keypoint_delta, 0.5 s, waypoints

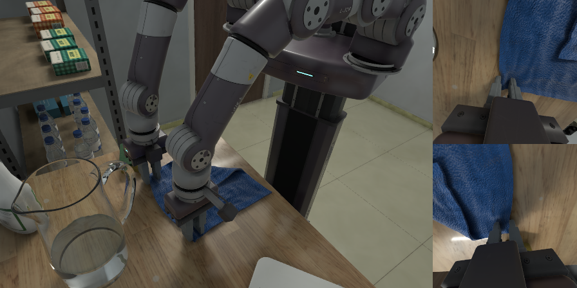R -152 516 519, 0 100 0, -78 -1 -63, 20. L -34 516 360, 0 100 0, 78 0 62, 19. Camera 532, 2 62 79, 100 -3 0

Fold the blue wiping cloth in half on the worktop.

R507502506496500496505500503 L507503506497499496506500503
